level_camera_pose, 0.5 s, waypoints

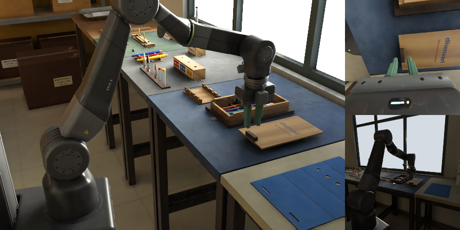R 230 541 1034, 0 100 0, 92 0 39, 26. Base. Camera 617, -1 44 90, 100 2 0
R558635508500600500592500539026 B500500500

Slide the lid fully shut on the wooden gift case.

R558645509500600500592500539030
